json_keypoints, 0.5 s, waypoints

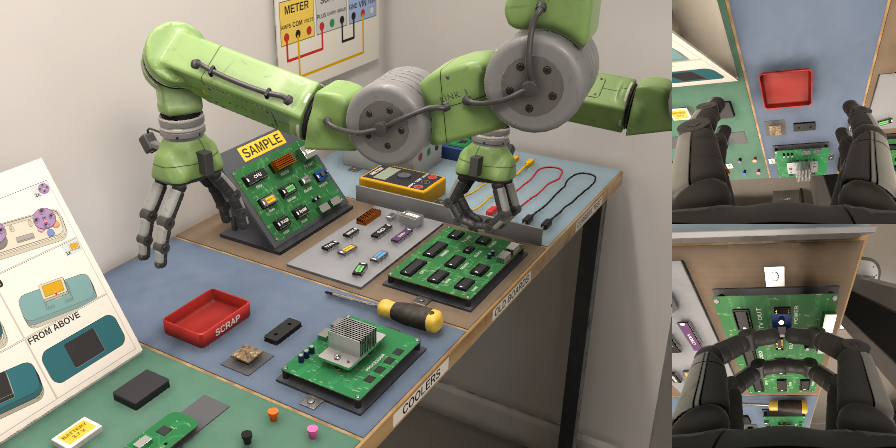R 333 -104 52, -1 14 -99, -99 -12 0, 4, tips 18 -12 131, 18 9 131, -18 6 129, -18 -6 129. L 529 330 150, 0 0 -100, 0 -100 0, 126, tips 18 74 147, 18 -74 147, -18 -74 147, -18 74 147. Base. Camera -306 954 647, 61 -67 -43, -75 -66 -3
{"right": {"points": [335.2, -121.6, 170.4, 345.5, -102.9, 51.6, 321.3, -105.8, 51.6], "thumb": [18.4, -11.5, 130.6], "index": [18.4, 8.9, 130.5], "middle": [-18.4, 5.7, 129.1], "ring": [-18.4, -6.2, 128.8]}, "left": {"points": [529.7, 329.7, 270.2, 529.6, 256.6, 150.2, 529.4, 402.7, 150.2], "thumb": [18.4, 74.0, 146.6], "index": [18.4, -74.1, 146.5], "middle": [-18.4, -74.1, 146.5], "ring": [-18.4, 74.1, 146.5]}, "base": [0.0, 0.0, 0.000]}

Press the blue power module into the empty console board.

{"right": {"points": [334.7, -122.1, 159.7, 342.5, -104.2, 40.8, 322.7, -106.7, 40.9], "thumb": [18.4, -5.9, 127.3], "index": [18.4, -0.9, 124.8], "middle": [-18.4, -1.7, 124.8], "ring": [-18.4, 0.4, 124.7]}, "left": {"points": [530.1, 329.8, 269.8, 530.1, 256.8, 149.7, 530.0, 402.9, 149.8]}, "base": [-0.1, -0.1, 0.000]}
